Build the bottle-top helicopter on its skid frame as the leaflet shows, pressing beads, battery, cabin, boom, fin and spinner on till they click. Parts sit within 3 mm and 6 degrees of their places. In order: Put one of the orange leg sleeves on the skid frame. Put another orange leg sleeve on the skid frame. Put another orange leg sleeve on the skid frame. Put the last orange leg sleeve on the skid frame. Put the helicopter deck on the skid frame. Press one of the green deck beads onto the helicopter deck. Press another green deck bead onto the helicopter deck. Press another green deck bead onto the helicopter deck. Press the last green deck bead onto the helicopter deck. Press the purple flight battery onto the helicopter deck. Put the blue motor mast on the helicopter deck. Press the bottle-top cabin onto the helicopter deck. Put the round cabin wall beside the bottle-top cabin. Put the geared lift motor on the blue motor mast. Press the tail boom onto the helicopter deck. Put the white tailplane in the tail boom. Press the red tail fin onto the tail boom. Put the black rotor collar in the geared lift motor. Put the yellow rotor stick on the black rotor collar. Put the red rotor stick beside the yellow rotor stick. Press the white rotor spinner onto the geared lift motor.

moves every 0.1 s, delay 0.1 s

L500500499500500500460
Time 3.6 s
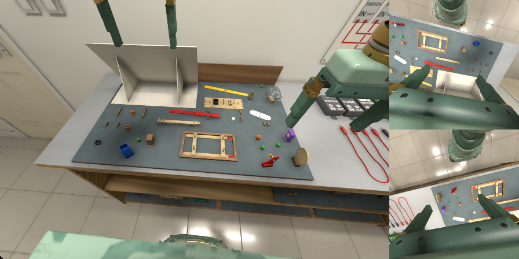C552 R558559298500600499400500508110e621523269 L471539338501600499400501508110e411502301

L498503500500501500460
R500499499 L495508501500503500460
L490516502500507500460
L485524504500510500477
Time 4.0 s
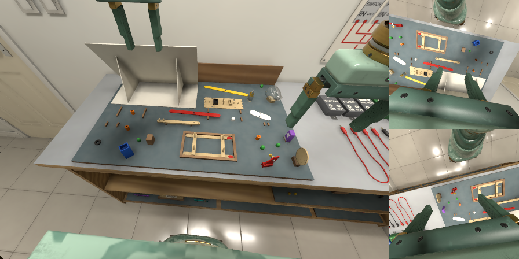C552 R558559298500600499400500508110e621523269 L469542338501600499401501513029e408505302

L479534505500513500500
L474543506500517500500
L471547507500519500500
L471547507500519500500
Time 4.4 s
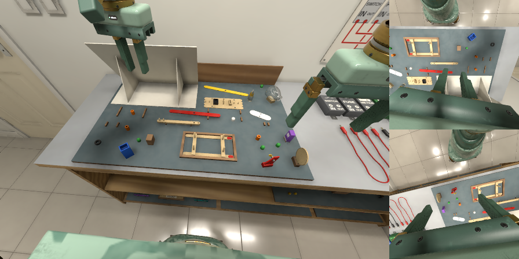C552 R558559298500600499400500508110e621523269 L461557341501600499406501533029e401515303

L472547507500519500500
L472547507500519501500e480542494
L472547507500518501500
L471548507500519500500
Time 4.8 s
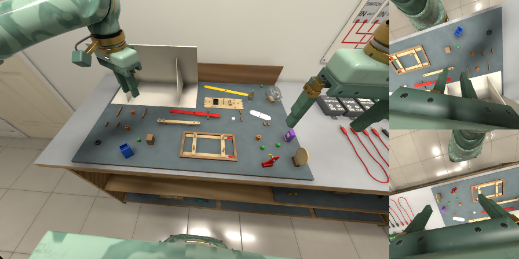C552 R558558298500600499400500508110e621523269 L447580344501600499421501561029e390537300

L471547507500519500500
L471547506500519500500
L473546506500518501500
R500500500 L475545506501517501500
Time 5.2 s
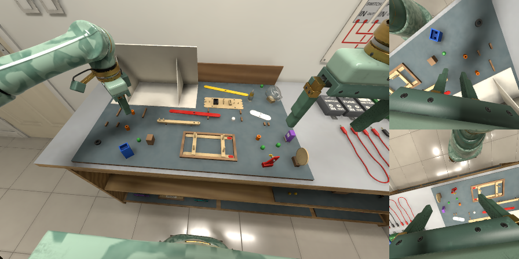C552 R558558298500600499400500508110e621523269 L435601348501600498441502581029e385551295

L479539506501514500500
L484532504500511500500
L490523502500507500500
L495514501501504500500
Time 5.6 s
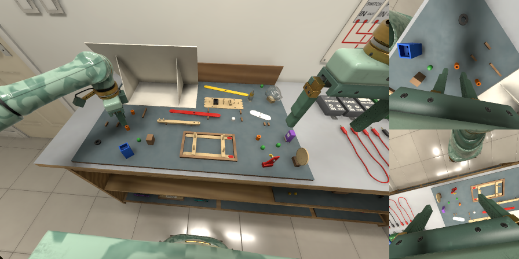C552 R558558298500600499400500508110e621523269 L428616349500600498456502590029e383559292

L498507501
hold
hold
hold
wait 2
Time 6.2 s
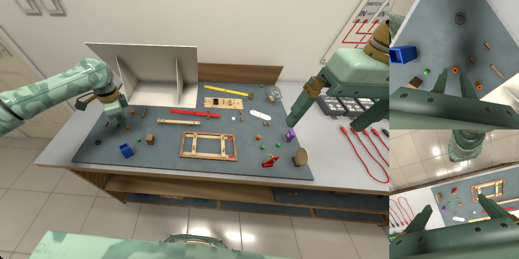C552 R558558298500600499400500508110e621523269 L427617350501600499457501590029e383560292

L500499499
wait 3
L500503501
L500508502
L501513502
L501516502
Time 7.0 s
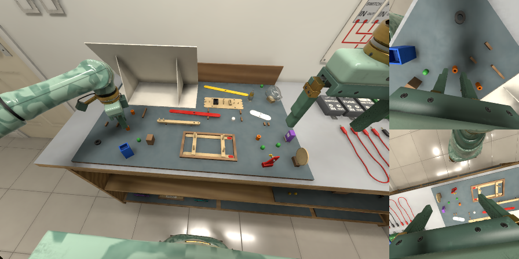C552 R558558298500600499400500508110e621523269 L427620350500600499457501590029e384561292

L500516501
L500513500
L500509499
L500504499
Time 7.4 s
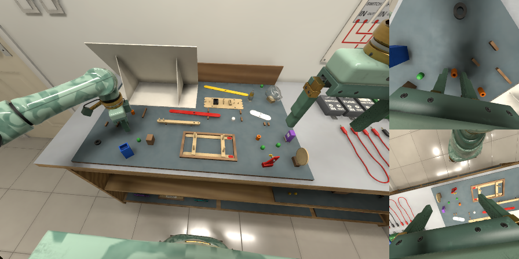C552 R558558298500600499400500508110e621523269 L427626351501600499457501590029e385564292

hold
L500500500
hold
hold
L500500499500500500470
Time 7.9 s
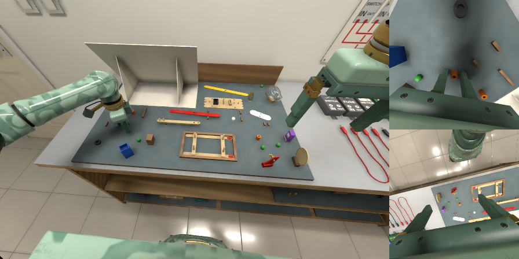C552 R558558298500600499400500508110e621523269 L427627351501600499457501590029e385564292

hold
hold
hold
L500498500
L501493500
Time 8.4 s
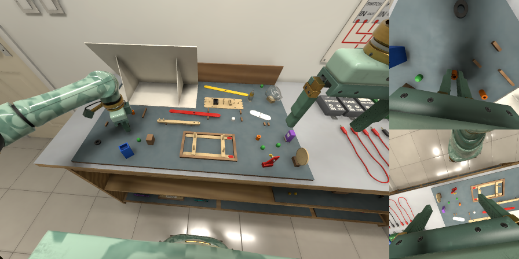C552 R558558298500600499400500508110e621523269 L427627351500600499457501590013e385564292

L504488499500501500500
L514485497500503500500
L526484495500506500500
L539485493500509500500
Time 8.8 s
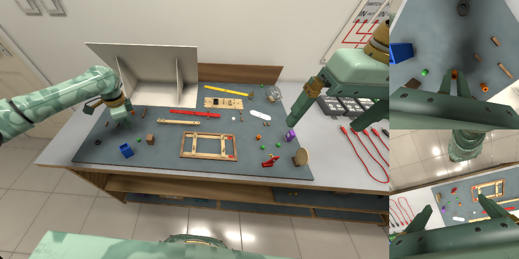C552 R558558298500600499400500508110e621523269 L433621350500600499461501592013e386562294

L549485492500510499500
L553487491500511499500
L553489490500511500500
L553490490500511500500
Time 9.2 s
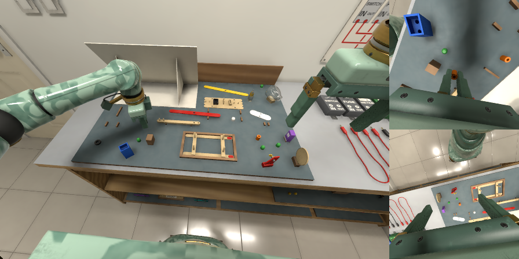C552 R558558298500600499400500508110e621523269 L455616346501600500476501597013e396561302

L554490491500511499500
L553490491500511499500
L553491491500511500500e539500515
L551492491500511500500e539501512
